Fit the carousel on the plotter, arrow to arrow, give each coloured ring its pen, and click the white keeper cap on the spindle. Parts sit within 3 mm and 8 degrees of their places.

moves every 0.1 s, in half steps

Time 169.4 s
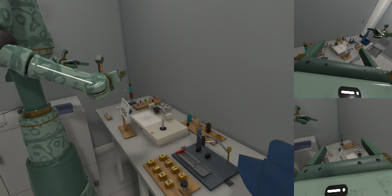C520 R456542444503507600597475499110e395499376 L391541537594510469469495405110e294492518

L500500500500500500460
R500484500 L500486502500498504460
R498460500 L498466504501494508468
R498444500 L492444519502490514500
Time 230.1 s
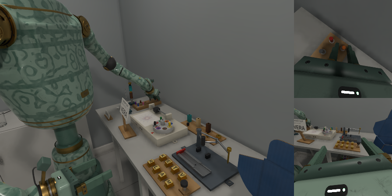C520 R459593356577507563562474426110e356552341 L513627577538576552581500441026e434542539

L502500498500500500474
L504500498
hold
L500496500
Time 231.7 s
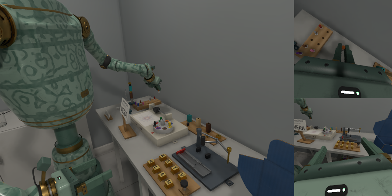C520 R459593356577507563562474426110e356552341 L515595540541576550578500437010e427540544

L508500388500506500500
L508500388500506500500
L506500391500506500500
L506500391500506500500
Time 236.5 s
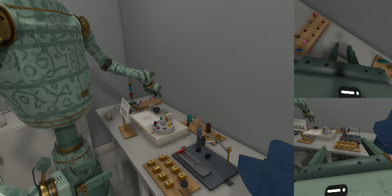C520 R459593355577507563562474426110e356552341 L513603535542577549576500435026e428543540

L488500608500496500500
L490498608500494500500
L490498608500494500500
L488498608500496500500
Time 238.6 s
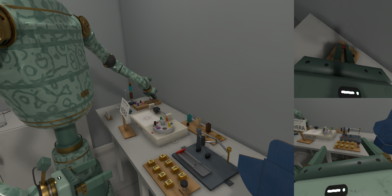C520 R459593356577507563562474426110e356552341 L508627586538577551580500441010e433538543

L500476500
L500452500
L500422498
L501402490
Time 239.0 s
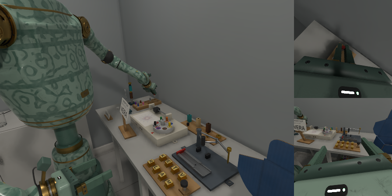C520 R459593356577507563562474426110e356552341 L508615585538577551581500441010e429532549

L501398470e473434547
L500406448500500502500
L498424426
L498446408
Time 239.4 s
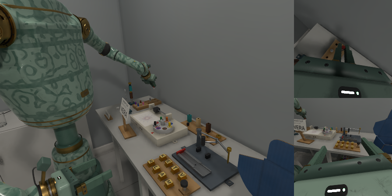C520 R459593356577507563562474426110e357552341 L507597573538577552580500441010e425520558

L499466396
L498480392
L498492388
L498498388
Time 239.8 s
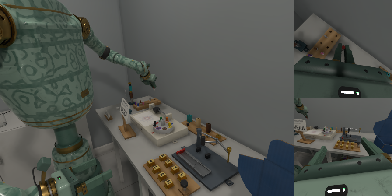C520 R459593356577507563562474426110e357552341 L507593550538577552581500441010e425526554

L498500388
L498500388
L498502388e511574432
L498502390e512572426
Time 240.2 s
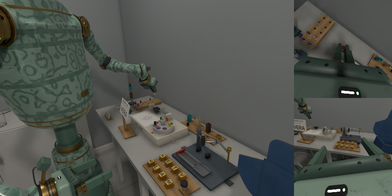C520 R459593356577507563562474426110e356552341 L507593526538577552581500441010e427541542

L496500390e513566420
L498500390
L498500388
L498502390
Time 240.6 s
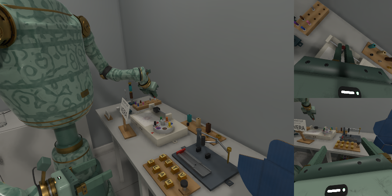C520 R459593355577507563562474426110e356552341 L506593502538577552581500441010e430554524

L496500390
L496500390
L496502388500502500500
L498508390
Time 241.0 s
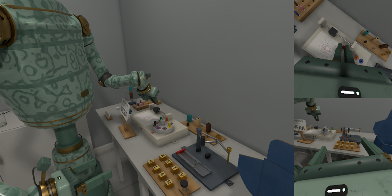C520 R459593355577507563562474426110e356552341 L506593478538577552580500441010e433561503

L497526400
L497546414
L498556448
L500554478498500500500
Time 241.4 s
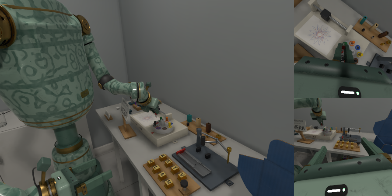C520 R459593355577507563562474426110e356552341 L505603463538576552580500441010e437561490

L498538496e513496507
L498522500
hold
hold
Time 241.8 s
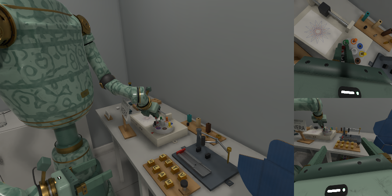C520 R459593355577507563562474426110e356552341 L505607462538577551580500441010e438561490

hold
L500510502
L498518502
L498522502
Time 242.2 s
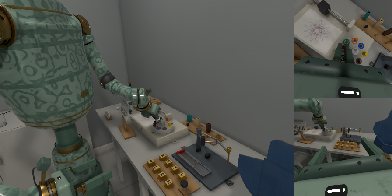C520 R459593355577507563562474426110e356552341 L505609463538577551580500441010e439561491

L500524502
L500520502
L500514500
L500508500
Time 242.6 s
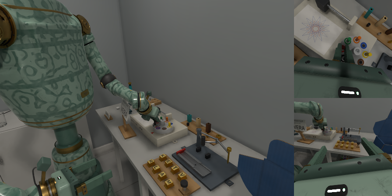C520 R459593355577507563562474426110e356552341 L505613463538577551580500441010e439560491

hold
hold
L500498500500500500516
hold
hold
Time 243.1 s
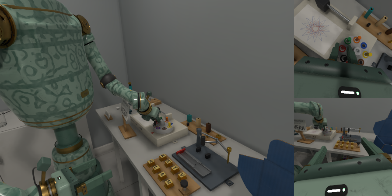C520 R459593355577507563562474426110e356552341 L505613463538577551580500441026e439560491

L498500500
hold
hold
L500496500
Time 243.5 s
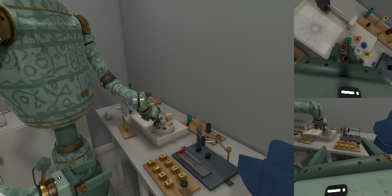C520 R459593355577507563562474426110e356552341 L505613463538577551580500441026e439560491

L500476500
L500452502
L495426513
L491410529500498500500
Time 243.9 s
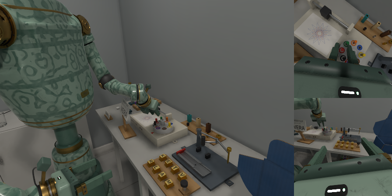C520 R459593355577507563562474426110e356552341 L504601464538577551580500441026e437561491

L484416556500490500500
L476434579500482500500
L468456598502474500500
L465476604502468502500
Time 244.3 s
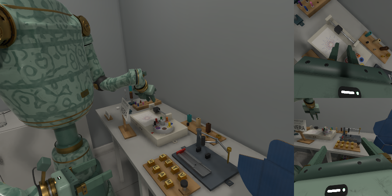C520 R459593355577507563562474426110e356552341 L499589482530578555588499453026e428563495

L461490609502464502500
L462496611500464500500e463502528
L462498611500464500500e467500532
L462500611500464500500e471498527
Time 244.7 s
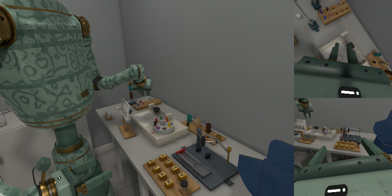C520 R459593355577507563562474426110e356552341 L491588505515578560597499477026e420564500

L461500609502464500500e472498523
L461500609502464500500e478496522
L463504607500464500500e483494526
L463512607500464502500e487492530
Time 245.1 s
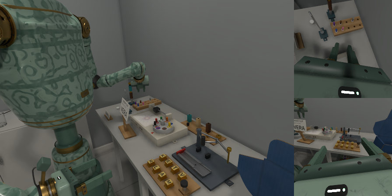C520 R459593355577507563562474426110e356552341 L483589528499578562600499503026e414563506

L461520605500464502500e490490535
L462530599500468500500
L467548590500478500500
L473564581500488500500
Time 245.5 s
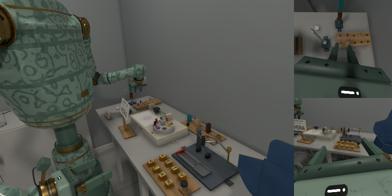C520 R459593355577507563562474426110e356552341 L476598548486579560597500523026e411560516

L482582558
L488596536
L494598515
L498590504
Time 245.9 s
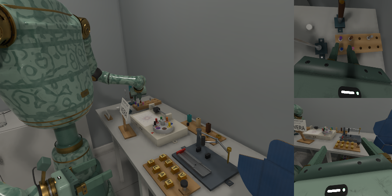C520 R459593355577507563562474426110e356552341 L473618555485578560597501524026e411555525

L500572498
L500550498
L500526498
hold
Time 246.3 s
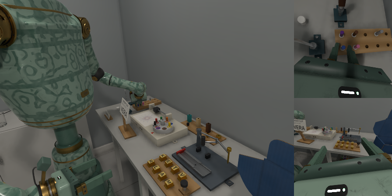C520 R459593356577507563562474426110e356552341 L473627555485578560597500523026e415556525

L500500498
hold
L500500500500500500474
hold
hold
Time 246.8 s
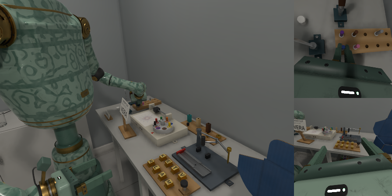C520 R459593355577507563562474426110e356552341 L473627555486578560597500523010e415556525

hold
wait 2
L500496500
L500478498
L500456498
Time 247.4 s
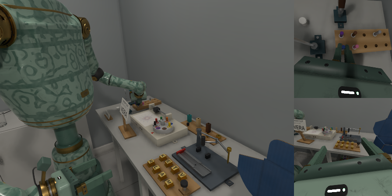C520 R459593356577507563562474426110e356552341 L473624555486579560597500523010e414555525

L502428496
L505408491
L513406474
L525416453500504502500
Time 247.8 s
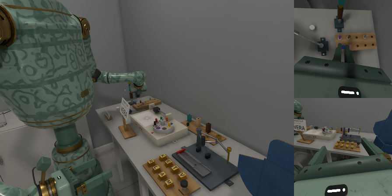C520 R459593356577507563562474426110e356552341 L475606551486579560597500523010e410557523

L537436434500518502500
L544456419502530500500
L549476410502536500500
L548490408500536500500e525506485
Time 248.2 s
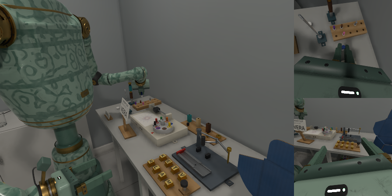C520 R459593355577507563562474426110e356552341 L485598534499578562600500501010e414560516

L550498408498536500500e529504491
L550500406498536500500e531502489
L550500406498538500500
L548502406500538500500
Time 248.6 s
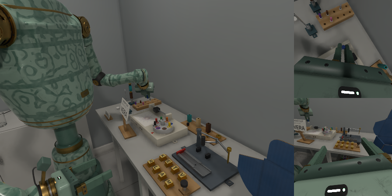C520 R459593355577507563562474426110e356552341 L495597514516578560597501474010e421561513

L548502404500536500500
L550500404498536498500
L550500404498538500500
L548500406498538500500
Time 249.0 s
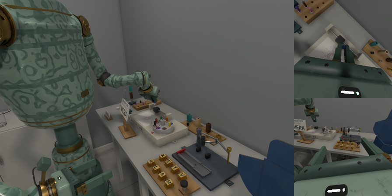C520 R459593355577507563562474426110e356552341 L506597493531578554586501449010e430560508

L548502404498536500500
L548502404498536500500
L548500402498538500500
L548502404498538498500
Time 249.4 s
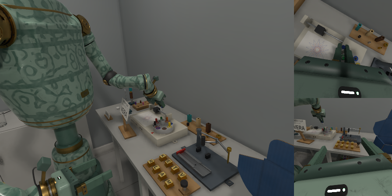C520 R459593355577507563562474426110e356552341 L516597473544578544570501428010e440558502

L546510406498536498500
L541520413498532500500
L528534443498520500500
L513540472
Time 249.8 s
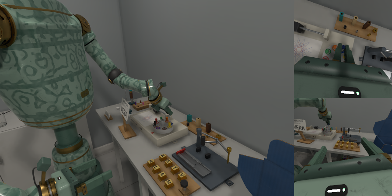C520 R459593355577507563562474426110e356552341 L524603457552578535555501417010e450555495

L503532492
L500520498
L500510502
hold
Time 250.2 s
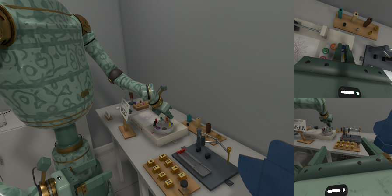C520 R459593355577507563562474426110e356552341 L524607457552578534555500416010e450555494

hold
hold
L498508498
L500518496
L500524498
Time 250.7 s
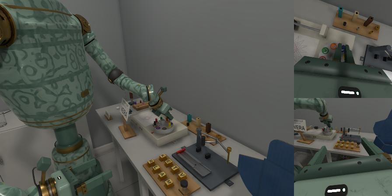C520 R459593355577507563562474426110e356552341 L524609456552578534555500417010e450555494

L500524500
L500520500
L500514500
hold
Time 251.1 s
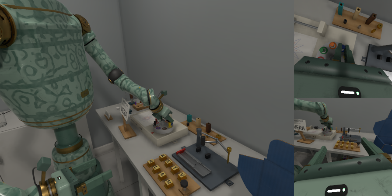C520 R459593355577507563562474426110e356552341 L524613456552578534555500417010e451555493

hold
hold
L498500500500500500515
hold
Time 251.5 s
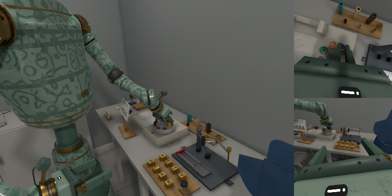C520 R459593355577507563562474426110e356552341 L524613456552578534555500417025e451555493

hold
hold
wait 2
L500488500
L500468500
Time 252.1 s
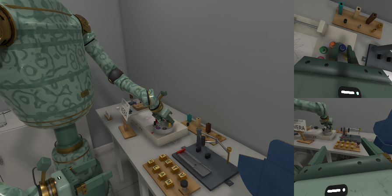C520 R459593355577507563562474426110e356552341 L524613456552578534555500416025e451555493

L494454519500496500500e496500523
L482454552500488500500
L468466580500480500500
L462484597502474500500
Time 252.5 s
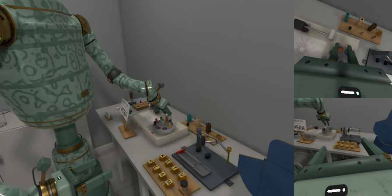C520 R459593355577507563562474426110e356552341 L520604466549579537561499421025e447556501

L459496605502472500500
L459500605502470500500
L459500605502470502500
L459500605502470502500
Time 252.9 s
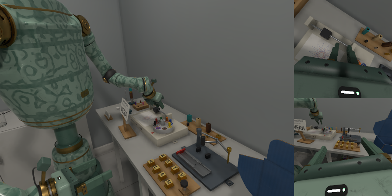C520 R459593355577507563562474426110e356552341 L512603488540579547576500436025e437557512

L457500603502472500500
L457500603500470500500
L459500603500470500500
L459500603502472500500
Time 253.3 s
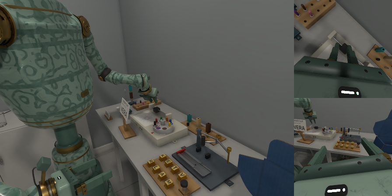C520 R459593355577507563562474426110e356552341 L503603510529579554588500453025e428556522

L459498601502472500500
L459498601502470500500
L459498601502470502500
L457500601500472502500
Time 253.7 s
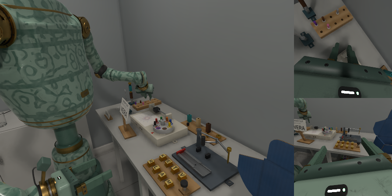C520 R459593355577507563562474426110e356552341 L494603531517578560596500473025e420552531

L457500601500472500500e472472543
L459498601502470500500e476472541
L458502599502470500500
L458510597500472500500
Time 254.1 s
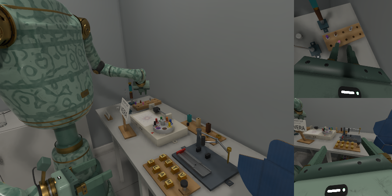C520 R459593356577507563562474426110e356552341 L485604553504578562600500494025e415546539

L462528591500476500500
L468552578500484500500
L478570555
L489580525
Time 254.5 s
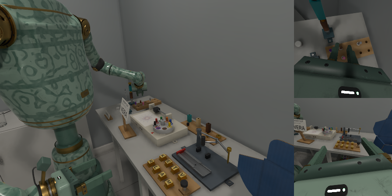C520 R459593356577507563562474426110e356552341 L478614570496578562600500506025e414543543

L496574504502500500500
L500560498
L502538496
hold
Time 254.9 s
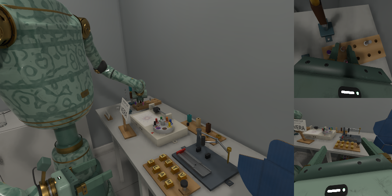C520 R459593355577507563562474426110e356552341 L478627570496578563600500507025e418546539

hold
hold
L500500500
L500500500500500500475
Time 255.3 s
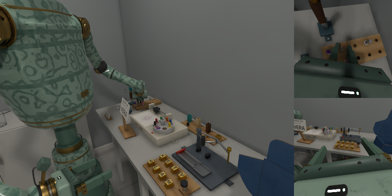C520 R459593355577507563562474426110e356552341 L478627570496578563600500506025e418546539

hold
L502500500
hold
L502496500
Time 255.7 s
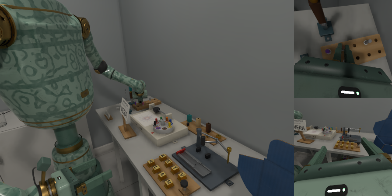C520 R459593355577507563562474426110e356552341 L478627570496578563600500507010e418546538

L502478500
L502452498
L501424494
L503404490
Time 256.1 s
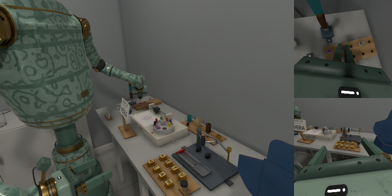C520 R459593356577507563562474426110e356552341 L478615569496578562600500506010e415544542

L508402467500502502500
L516414444500506502500
L523438419500516502500
L530460404500526500500
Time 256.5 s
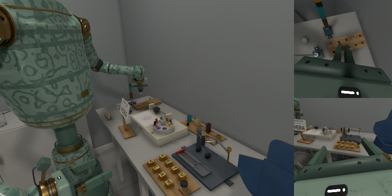C520 R459593355577507563562474426110e356552341 L482599556501578562600500498010e412544542

L533480396500530500500
L533492394500530500500
L533500392500530500500
L533502392500530500500
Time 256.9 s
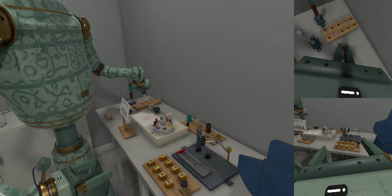C520 R459593356577507563562474426110e356552341 L489597533515578561597500476010e416550535

L533500392498530500500
L533500392498530500500
L533502392500530500500
L533502392500530500500
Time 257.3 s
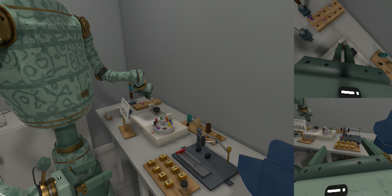C520 R459593356577507563562474426110e356552341 L496597510528578557589501455010e422555525

L533500392498530500500
L533500392498532500500
L531500392498532498500
L531500392498530498500
